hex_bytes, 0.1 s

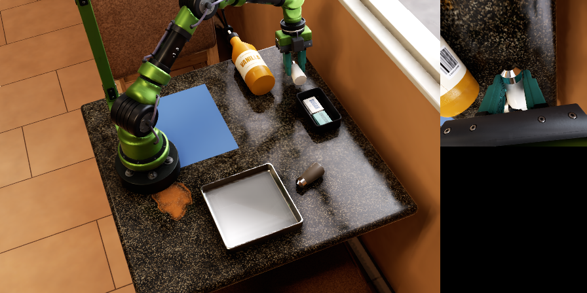R 143 1130 1230, 5 97 -22, 97 0 24, 32. Camera 1928, -5 77 64, 100 7 0

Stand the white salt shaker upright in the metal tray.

7857A67AB7D087C6B7FFF
